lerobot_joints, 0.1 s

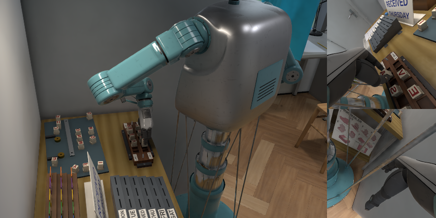R joints -32 29 -29 121 5 -49 -2, 161 -151 -5, -11 -10 -99, 76 63 -15, 96, tips 15 -12 123, 21 106 124, 4 106 125. L joints 44 49 -92 116 70 -98 -136, 171 269 62, -2 0 -100, 88 -47 -2, 5, tips 16 -32 124, 16 -59 125, 6 -45 63. Torso joints 431. Base. Camera -578 987 869, 57 -63 -53, -71 -70 7
{"right_j1.pos": -31.7, "right_j2.pos": 28.6, "right_j3.pos": -28.8, "right_j4.pos": 120.7, "right_j5.pos": 4.8, "right_j6.pos": -48.7, "right_j7.pos": -1.6, "right_grip.pos": 100, "right_thumb_x.pos": 15.0, "right_thumb_y.pos": -12.0, "right_thumb_z.pos": 123.1, "right_index_x.pos": 21.2, "right_index_y.pos": 105.6, "right_index_z.pos": 124.2, "right_middle_x.pos": 4.0, "right_middle_y.pos": 106.3, "right_middle_z.pos": 125.3, "left_j1.pos": 43.6, "left_j2.pos": 49.4, "left_j3.pos": -92.2, "left_j4.pos": 116.1, "left_j5.pos": 69.6, "left_j6.pos": -97.7, "left_j7.pos": -135.5, "left_grip.pos": 6, "left_thumb_x.pos": 15.8, "left_thumb_y.pos": -32.0, "left_thumb_z.pos": 124.0, "left_index_x.pos": 15.6, "left_index_y.pos": -59.4, "left_index_z.pos": 125.5, "left_middle_x.pos": 6.4, "left_middle_y.pos": -45.5, "left_middle_z.pos": 62.7, "t1.pos": 430.9, "forward.pos": 0.0, "left.pos": 0.0, "turn_left.pos": 0.0}

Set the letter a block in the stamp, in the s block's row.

{"right_j1.pos": -31.7, "right_j2.pos": 28.6, "right_j3.pos": -28.8, "right_j4.pos": 120.7, "right_j5.pos": 4.8, "right_j6.pos": -48.7, "right_j7.pos": -1.6, "right_grip.pos": 100, "right_thumb_x.pos": 15.0, "right_thumb_y.pos": -12.0, "right_thumb_z.pos": 123.1, "right_index_x.pos": 21.2, "right_index_y.pos": 105.6, "right_index_z.pos": 124.3, "right_middle_x.pos": 4.0, "right_middle_y.pos": 106.3, "right_middle_z.pos": 125.3, "left_j1.pos": 42.8, "left_j2.pos": 48.5, "left_j3.pos": -92.6, "left_j4.pos": 113.9, "left_j5.pos": 68.5, "left_j6.pos": -96.6, "left_j7.pos": -136.4, "left_grip.pos": 0, "left_thumb_x.pos": 16.7, "left_thumb_y.pos": -46.6, "left_thumb_z.pos": 119.1, "left_index_x.pos": 17.7, "left_index_y.pos": -45.1, "left_index_z.pos": 120.3, "left_middle_x.pos": 6.4, "left_middle_y.pos": -45.5, "left_middle_z.pos": 62.6, "t1.pos": 430.9, "forward.pos": -0.3, "left.pos": 0.0, "turn_left.pos": 0.0}
